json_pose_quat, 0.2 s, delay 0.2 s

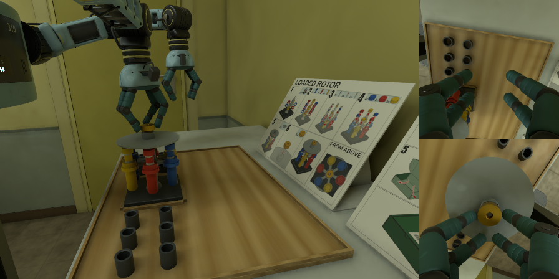R 407 -67 185, 0 0 -100, -90 -45 0, 34, tips 17 -25 130, 19 25 131, -19 12 127, -19 -12 127. L 517 127 227, 0 0 -100, 99 14 0, 44, tips 18 30 131, 19 -30 131, -19 -30 131, -19 30 131. Base. Camera 449 -638 301, 19 94 -28, 98 -21 -3
{"right": {"position": [0.407, -0.067, 0.185], "rotation": [0.000, 0.850, -0.526, 0.001], "gripper": 0.034, "thumb": [0.017, -0.025, 0.130], "index": [0.019, 0.025, 0.131], "middle": [-0.019, 0.012, 0.127], "ring": [-0.019, -0.012, 0.127]}, "left": {"position": [0.517, 0.127, 0.227], "rotation": [0.002, 0.657, 0.754, -0.001], "gripper": 0.044, "thumb": [0.018, 0.030, 0.131], "index": [0.019, -0.030, 0.131], "middle": [-0.019, -0.030, 0.131], "ring": [-0.019, 0.030, 0.131]}, "base": [0.000, 0.000, 0.000]}

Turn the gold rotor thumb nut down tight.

{"right": {"position": [0.407, -0.107, 0.228], "rotation": [0.001, 0.849, -0.528, 0.001], "gripper": 0.056, "thumb": [0.018, -0.038, 0.131], "index": [0.019, 0.038, 0.131], "middle": [-0.019, 0.038, 0.131], "ring": [-0.019, -0.037, 0.131]}, "left": {"position": [0.517, 0.127, 0.228]}}
